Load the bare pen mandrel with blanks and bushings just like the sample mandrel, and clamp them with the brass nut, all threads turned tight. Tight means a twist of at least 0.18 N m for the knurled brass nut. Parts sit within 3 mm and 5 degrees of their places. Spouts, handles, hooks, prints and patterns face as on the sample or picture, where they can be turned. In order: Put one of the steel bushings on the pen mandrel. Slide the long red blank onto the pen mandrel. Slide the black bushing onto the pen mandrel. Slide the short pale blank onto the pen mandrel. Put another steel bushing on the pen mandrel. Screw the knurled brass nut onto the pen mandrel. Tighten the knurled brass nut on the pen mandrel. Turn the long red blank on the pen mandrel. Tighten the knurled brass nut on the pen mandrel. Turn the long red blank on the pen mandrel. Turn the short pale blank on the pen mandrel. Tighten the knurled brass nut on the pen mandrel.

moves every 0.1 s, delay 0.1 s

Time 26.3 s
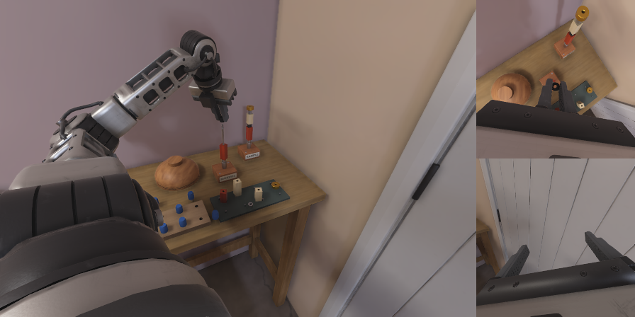C533 R618521198555518581579457456110e576582145 L489561401517589541592500461015e430546338 E555533

hold
L500500500
hold
L500502500
L500504500
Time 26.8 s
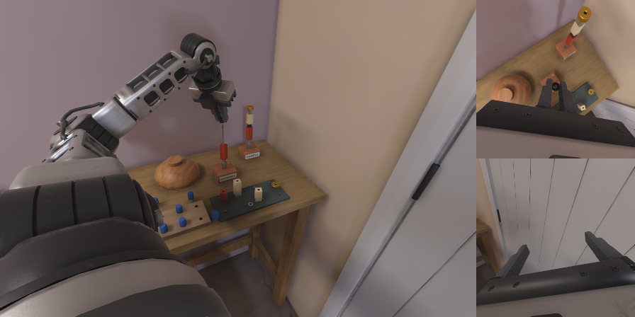C533 R618521198555518581579457456110e576582145 L489562402517589542592500461015e430546338 E555533

L500506500
L500508500
L500513499
L500523500
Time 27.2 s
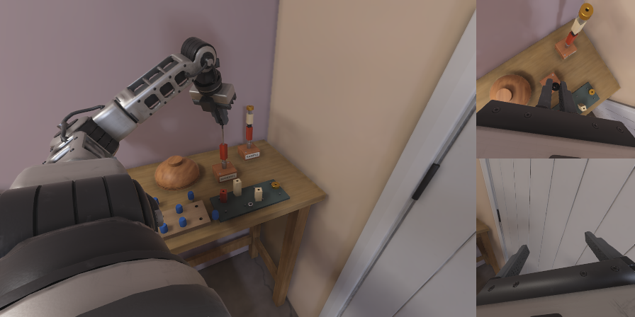C533 R618521198555518581579457456110e576582145 L489564402517589542592500461015e430548337 E555533

L500528501
L500533500e495512493
L499529500
L500520500
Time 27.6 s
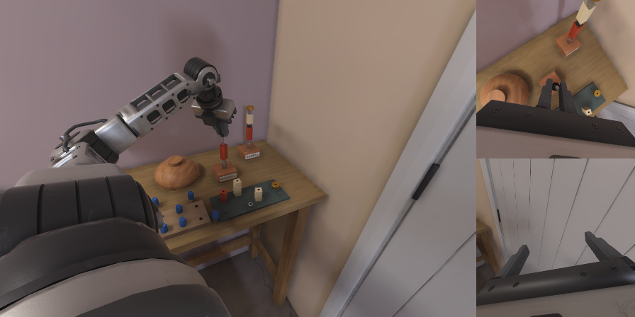C533 R618521198555518581579457456110e576581145 L489576402517589542592500461015e429553335 E555533

L500512500
hold
hold
hold
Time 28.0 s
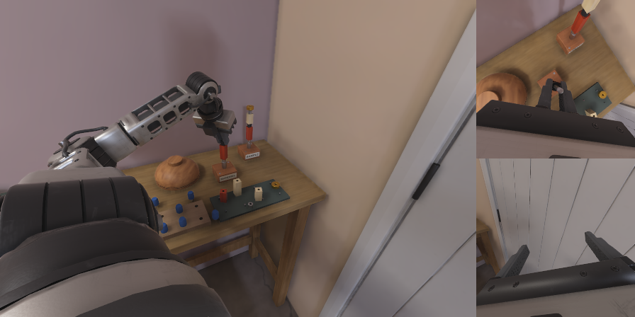C533 R618521198555518581579457456110e576581145 L489581402517589542592500461015e428556334 E555533

L500501500500500500521
hold
L500500500
hold
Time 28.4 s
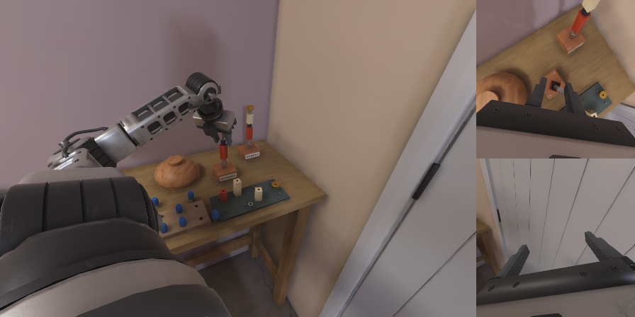C533 R618521198555518581579457456110e576581145 L489582402517589542592500461036e428556333 E555533

L498499495
L495499487
L499501479500505500500
L510505472499513500500
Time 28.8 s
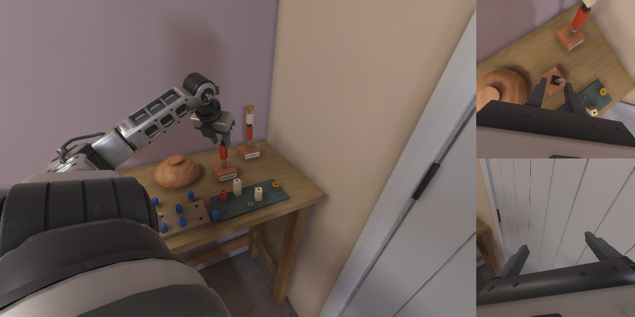C533 R618521198555518581579457456110e576581145 L488581398518589542592500461036e427558332 E555533

L521510471499521501500
L527512474499526501500
L530513475499529501500
L530513476499529500500
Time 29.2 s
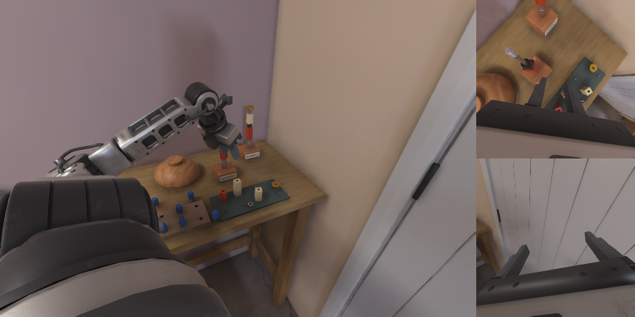C533 R618521198555518581579457456110e576581145 L497586386529590533574501433036e426563329 E555533

L529512476499529500500
L529512475499529501500
L527514476500529501500
L524517478500528500500
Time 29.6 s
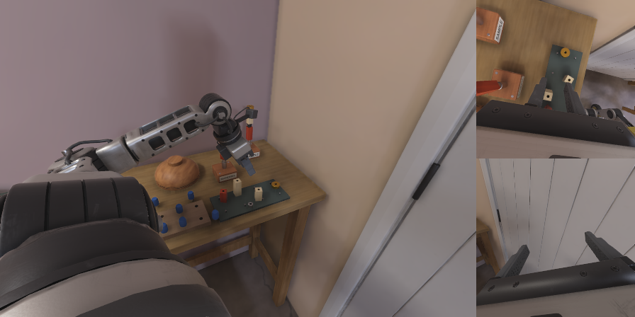C533 R618521198555518581579457456110e576581145 L510591375539591517538501407036e427560331 E555533

L518519484499522500500
L510518492499513500500
L503513497500506500500
L500506499500502499500
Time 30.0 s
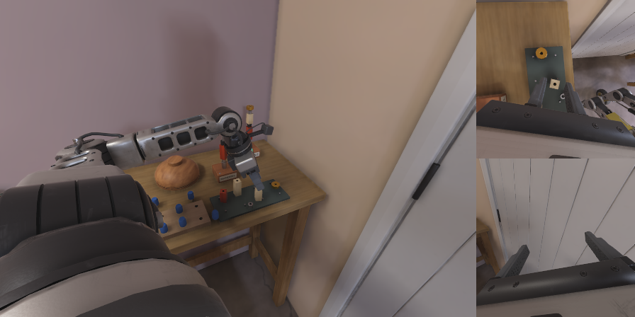C533 R618521198555518581579457456110e576581145 L516599369541591505511500401036e429557334 E555533

hold
hold
L500510500500501500500
L501520500
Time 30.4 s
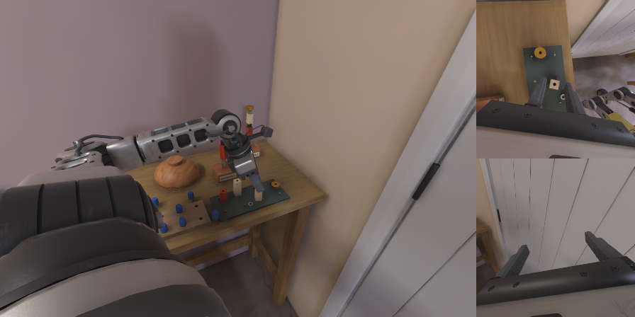C533 R618521198555518581579457456110e576581145 L516600369542591504509500400036e429558334 E555533

L501521501
L500515501
L500508500
hold
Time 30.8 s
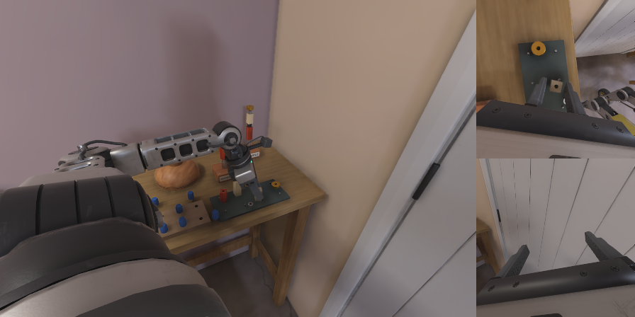C533 R618521198555518581579457456110e576581145 L517608369542591504509500400036e430560333 E555533

hold
hold
L500500500500500501479
hold
L500500500500500500500
